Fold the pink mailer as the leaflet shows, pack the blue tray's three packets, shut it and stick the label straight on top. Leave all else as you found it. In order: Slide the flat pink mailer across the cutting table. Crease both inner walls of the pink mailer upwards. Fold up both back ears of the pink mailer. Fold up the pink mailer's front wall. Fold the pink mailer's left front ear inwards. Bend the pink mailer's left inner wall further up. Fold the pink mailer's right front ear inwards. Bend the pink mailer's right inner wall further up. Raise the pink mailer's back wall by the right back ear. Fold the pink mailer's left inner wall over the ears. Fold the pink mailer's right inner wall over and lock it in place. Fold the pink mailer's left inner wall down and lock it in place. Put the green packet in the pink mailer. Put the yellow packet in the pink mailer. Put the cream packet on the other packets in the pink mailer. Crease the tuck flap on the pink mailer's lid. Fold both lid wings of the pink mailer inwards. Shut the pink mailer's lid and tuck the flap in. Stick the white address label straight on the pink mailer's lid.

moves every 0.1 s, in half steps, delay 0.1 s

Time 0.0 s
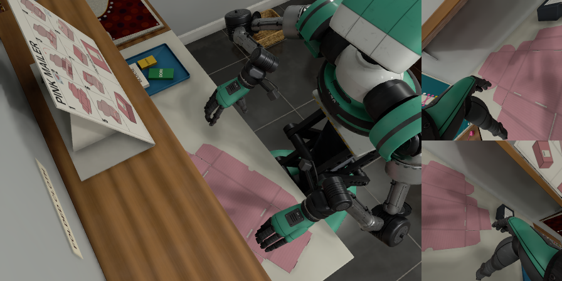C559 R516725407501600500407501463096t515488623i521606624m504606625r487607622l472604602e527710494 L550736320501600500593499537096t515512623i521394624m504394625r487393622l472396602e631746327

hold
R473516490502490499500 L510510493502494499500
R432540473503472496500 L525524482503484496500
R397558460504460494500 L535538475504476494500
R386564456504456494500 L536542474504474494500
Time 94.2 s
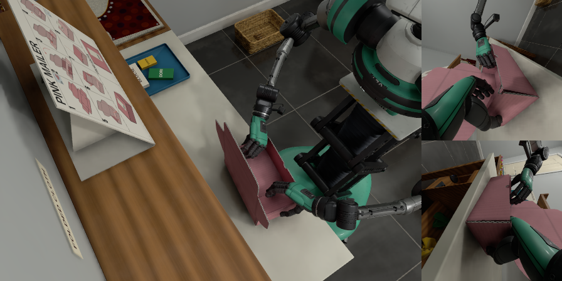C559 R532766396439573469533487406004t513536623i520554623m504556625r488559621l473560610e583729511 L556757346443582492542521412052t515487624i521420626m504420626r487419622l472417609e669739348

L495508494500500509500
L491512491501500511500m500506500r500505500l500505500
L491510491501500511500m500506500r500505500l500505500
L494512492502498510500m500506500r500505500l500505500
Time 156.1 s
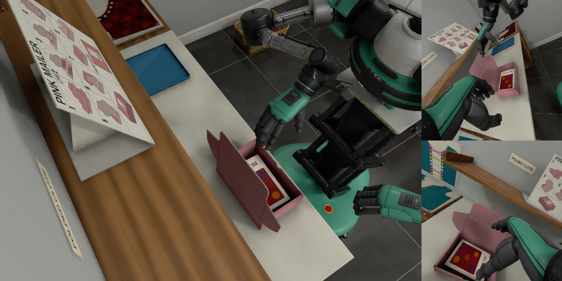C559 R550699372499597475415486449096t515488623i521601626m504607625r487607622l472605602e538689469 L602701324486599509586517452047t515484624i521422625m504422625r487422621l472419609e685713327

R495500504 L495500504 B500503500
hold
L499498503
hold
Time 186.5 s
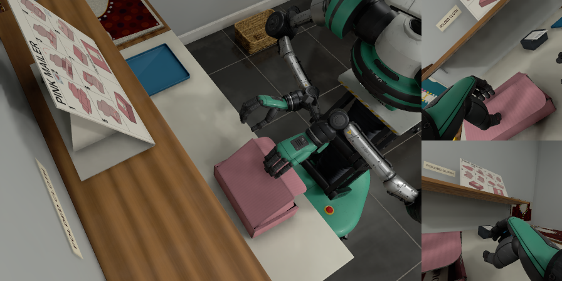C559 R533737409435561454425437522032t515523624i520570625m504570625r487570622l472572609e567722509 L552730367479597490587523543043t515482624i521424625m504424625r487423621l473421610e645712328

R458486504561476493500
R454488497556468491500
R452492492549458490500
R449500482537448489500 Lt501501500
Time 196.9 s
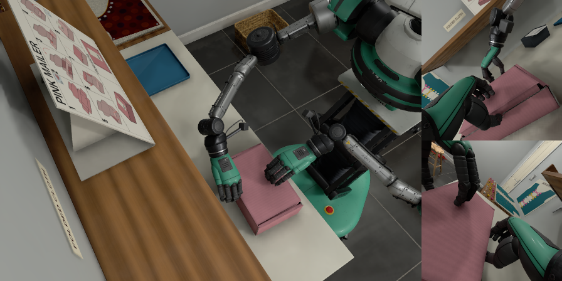C559 R520755357505598479542479412032t515523624i521570625m504570625r487570622l472572609e544699458 L554749368467593483583537542046t515485624i521424625m504424625r487423622l473421610e655720330

L490474494509500482500t500495500e472480493
L490474494508500481500
L490474494510500480500t500494500
L491478495508500483500t500494500
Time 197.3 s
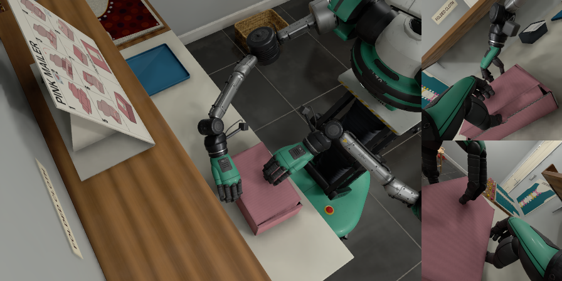C559 R519755357505598480542479412032t515523624i521570625m504570625r487570622l472572609e544699458 L553744368479597489586523544046t515485625i521424625m504424625r487423622l473421610e650717329

Ri500499500 L494488496505500491500t500493500
L497496499t500493499
hold
Lt501492499
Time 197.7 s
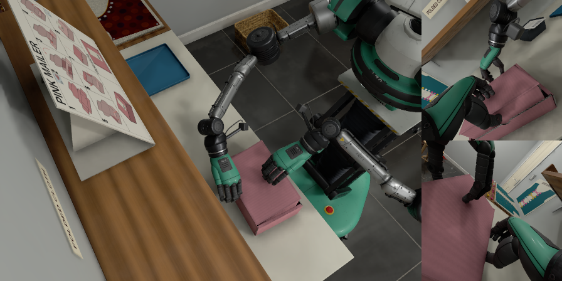C559 R519755357505598479542479412031t515523624i520570625m504570625r487570622l472572609e544699458 L552742367485599492588517545045t515484625i521424625m504424625r487423622l473421610e647715330

L502498499
Ri501500500 L512496501
L523494502501500497500t501493499
L529492506
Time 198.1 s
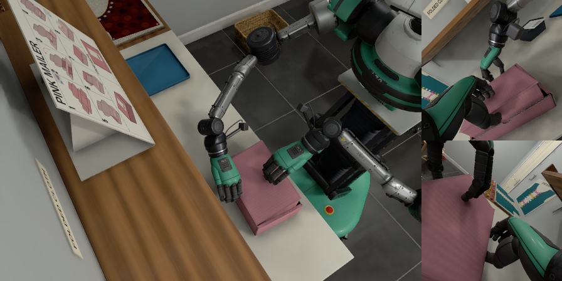C559 R519755357506598479542479412031t515523624i521570625m504570625r487570622l472572609e544699458 L554742368485599492588517545041t515480624i521424625m504424625r487423622l473421610e647715329

L531494510503500496500t500499499
L527500511t499504500
Ri501500501 L522508509501500497500t499505501
L515518508
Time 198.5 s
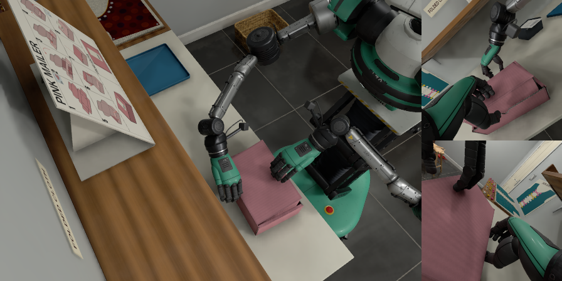C559 R520755357506598480542479412031t515523624i521570625m504570625r487570622l472572609e544699458 L559741369486599494588515545041t515479624i521424625m504423626r487423622l473421610e650715328

Ri499500500 L512526507t500502500
Ri499500499 L509528505t500501500
L506528504m500503499
L504526503e504502500
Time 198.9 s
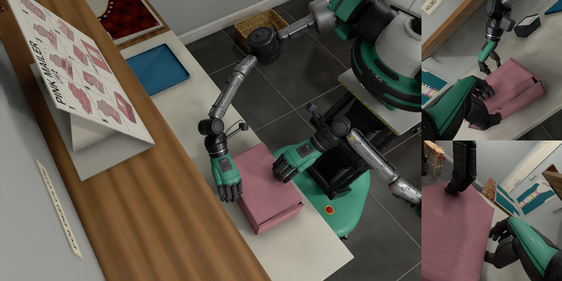C559 R520755357506598480542479412031t515523624i521570625m504570625r487570622l472572609e544699458 L561746370487599493588514545044t515482624i521424625m504422626r487423622l473421610e652717329

L503522501m501503499
L502512499m501503500
hold
L501502502
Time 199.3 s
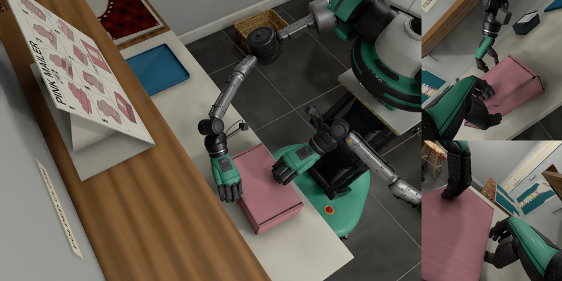C559 R520755357506598480542479412032t515523624i521570625m504570625r487570622l472572609e544700458 L562749371487599493588514545044t515483624i521424625m505424625r487423622l473421610e654717329

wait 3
L501510502m499502500
L501518502
L500516500
Lm500502500
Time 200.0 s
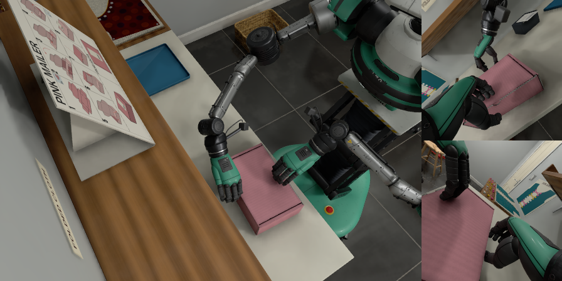C559 R520755357506598480542479412032t515523624i521570625m504570625r487570622l472572609e544700458 L562751371487599493588514545044t515483624i521424625m504424625r487423622l473421610e654718329

hold
hold
R487452506497506499500t500501500r500498500l500499500 L500476500t500495500i500505500m500505500r500505500l500503500
R479410517496514500500 L501456497499504498500
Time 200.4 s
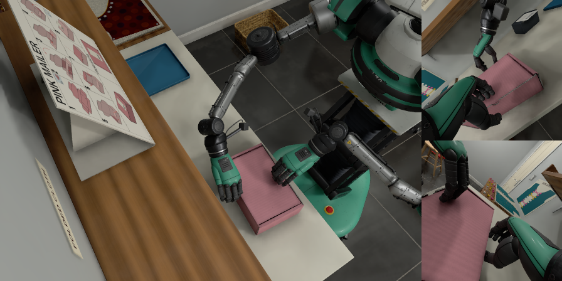C559 R520755357506598480542479412032t515523624i521570625m504570625r487570622l472572609e544700458 L562752371487599493588514545043t515482624i521424625m504425625r487423622l473421610e654718329

R488412535489530501500r500499500e475470592 L494454483499522498500t500495500i500505500m500505500r500505500
R512454549485544501500t500501500l500499500 L488474466501542497500t500496500i500505500m500505500r500505500l500503500
R527482553480550500500 L484484457501552497500t500496500i500505500m500505500r500505500
R532488549480550500500 L487488458501552497500t500496500i500505500m500505500r500505500l500503500
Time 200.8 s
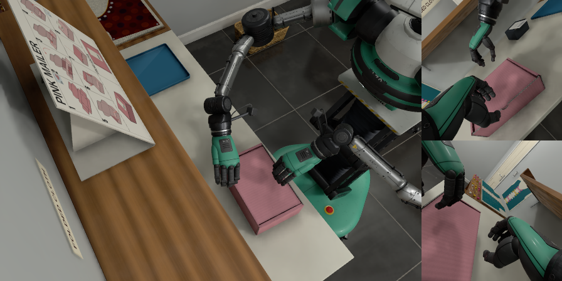C559 R518740364499596471521472406030t515525624i521570625m504570625r487569622l472571609e540695474 L560745366488599496595512528030t515476625i521431625m504432625r487431622l473425610e656713325

R532490545482546500500 L487488459501548497500t500495500i500505500m500505500r500505500l500503500
R532490540484542499500 L487488459501546497500t500495500i500505500m500505500r500505500l500503500
R533492537484538499500e530540563 L487488462499544498500t500495500i500505500m500505500r500505500l500504500
R530492539484540499500t500501500 L487490464499544498500t500495500i500505500m500505500r500505500l500504500
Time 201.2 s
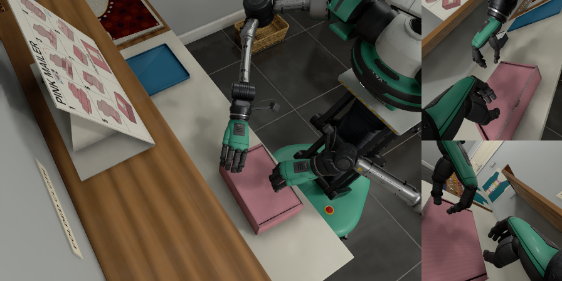C559 R524738372487592462491461408030t515525624i521570625m504570625r487569622l472571609e542692494 L558743359490599500599510495018t515471625i521438625m504438625r487437622l473429610e662705319

R528492544483548501500 L486490460501548497500t500495500i500505500m500505500r500505500l500505500
R525488548481554502500 L485488454501554497500t500495500i500505500m500505500r500505500l500505500
R518490556478558504500 L483486450501558497500t500495500i500506500m500505500r500505500l500506500
R501492559478560504500 L481484451501562497500t500495500i500506500m500505500r500505500l500506500
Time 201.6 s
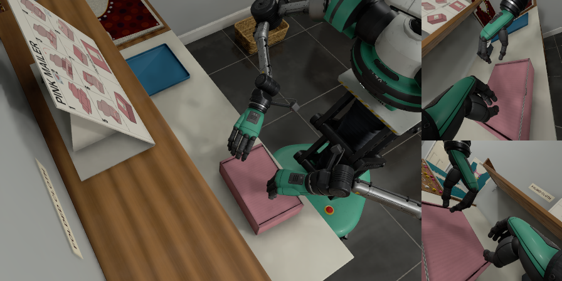C559 R529736381473586457463450422029t515526624i521570625m504570625r487569622l472571609e551706505 L555740350492600504592509462005t515465625i521444626m504445625r487443622l473435610e662699316

R464496564477556508500 L481484449500564496500t500495500i500505500m500504500r500505500l500506500
R424504565481548511500 L481486451500564496500t500495500l500506499
R394512561486540513500e523508520 L481486449501564497500t500498499i500503499l500507499
R381514556489534514500e511502510 L480486454501560497500t500498499i500502499l500505500
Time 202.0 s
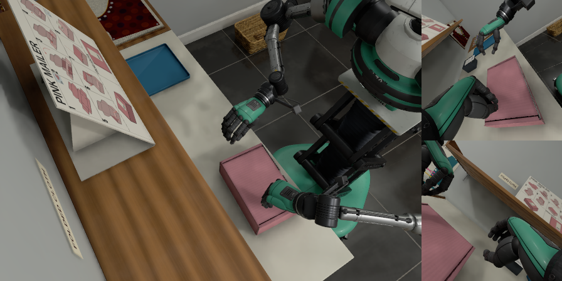C559 R519735394453578458443437447029t515526624i521570625m504570625r487569622l472571609e562714512 L552737340497600507568507427000t515460625i521448626m504449625r487449622l473443609e651698318

R375512554489530514500e506504504 L488490470499540498500t500498499
R377512554491526513500e504508498
R379508553494520510500e496500495 L501500497
R375500550498512505500
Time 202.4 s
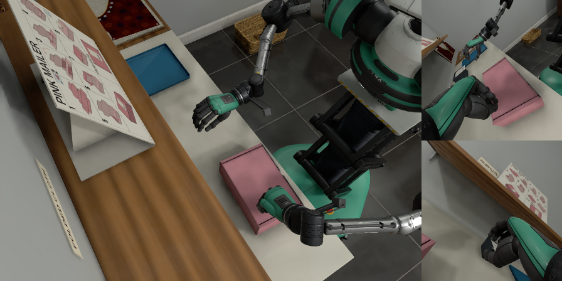C559 R494737405439570463440429464029t515526624i521570625m504570625r487569622l472571609e563715514 L550736335500600508549507413000t515460624i521449626m504449625r487449622l473447609e640695321

R372494547501504497500 L500500500500500500500
R371494545504496494500 L500502500
R368490544505492491500
R378488542505492491500
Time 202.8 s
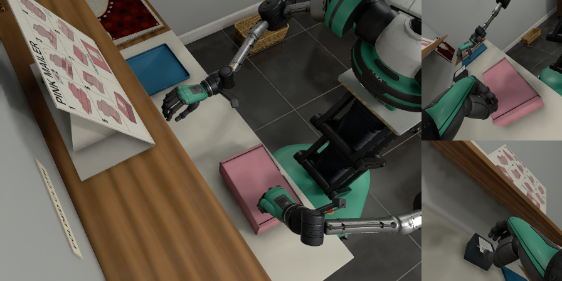C559 R468737415440571465439430463029t515526624i521570625m504570625r487569622l472571609e559711512 L550736335500600508549507413000t515460624i521448626m504449625r487449622l473447609e640695321

R422488526
R469494510
R498500501502498499500
hold
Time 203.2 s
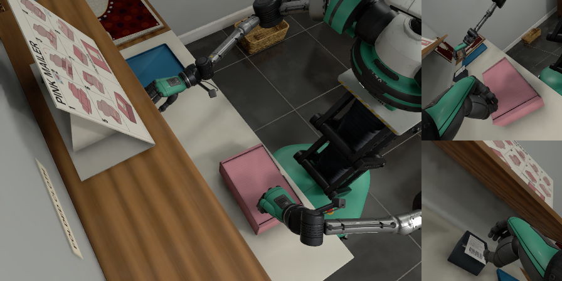C559 R455736419443574464437433461029t515526624i521570625m504570625r487569622l472571609e553705509 L549736335500600508549507413000t515460624i521448626m504449625r487449622l473447609e640695321

hold
hold
hold
R497520495493500512500
R494542492484500523500
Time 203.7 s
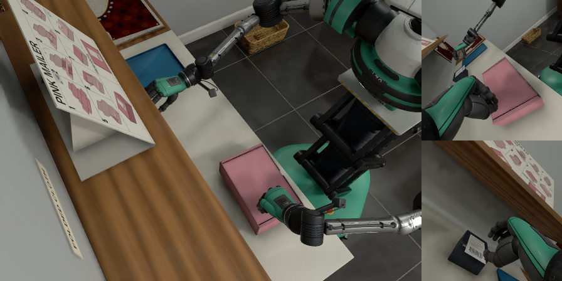C559 R455736419444574464437433460029t515526624i521570625m504570625r487569622l472571609e553705509 L550736335500600508549507413000t515460624i521448626m504449625r487449622l473447609e640695321

R489560496483502526500
R481550502486504522500
R480552505489504519500
R482552500491502518500
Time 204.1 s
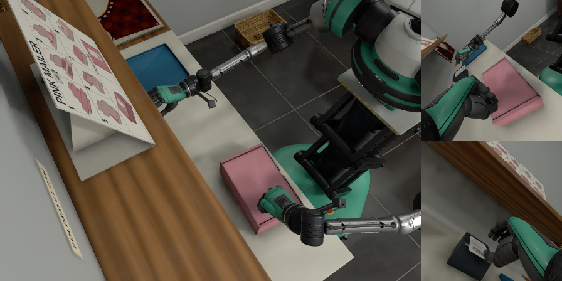C559 R452744418433561457449421467029t515526624i521570625m504570625r487569622l472571609e566728493 L550736335500600508549507413000t515460624i521448626m504449625r487449622l473447609e640695321

R481546489492502515500
R479526483493502512500
R483510488494502507500
hold
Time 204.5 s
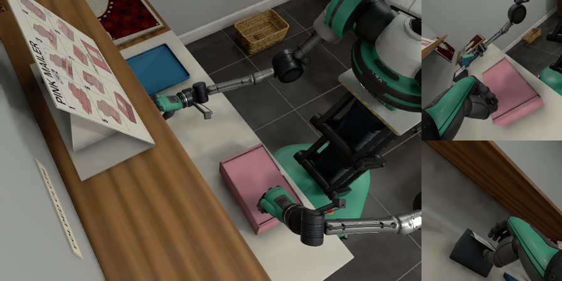C559 R448752416427551454457414473029t515526624i521570625m504570625r487569622l472571609e571734468 L550736335500600508549507413000t515460624i521448626m504449625r487449622l473447609e640695321

hold
hold
hold
R500500500
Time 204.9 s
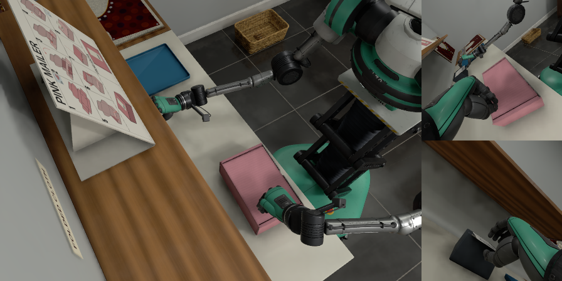C559 R447752415426550454458413474029t515526624i521570625m504570625r487569622l472571609e570733466 L550736335500600508549507413000t515460624i521448626m504449625r487449622l473447609e640695321

Rt500502500i500498500m500497500r500496500l500497500
Rt500504500i500496500m500496500r500494500l500495500
Rt500504500i500496500m500496500l500495500
Rt500504500i500496500m500496500r500494500l500495500
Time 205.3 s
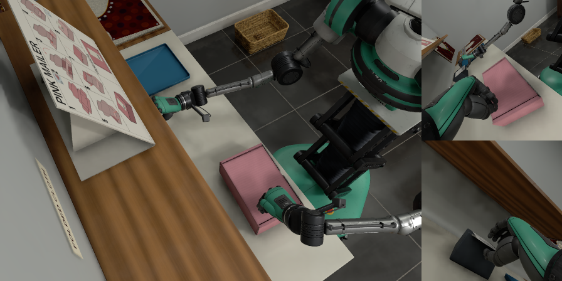C559 R447753415426550454458413474024t515529624i521567625m504567625r487565622l472567609e570733466 L550736335500600508549507413000t515460624i521448626m504449625r487449622l473447609e640695321

Rt500503500i500496500m500496500r500494500l500495500
Rt500503500i500496500m500496500r500494500l500495500
Rt500504500i500496500m500495500r500494500l500495500
Ri500496500m500495500r500494500l500495500
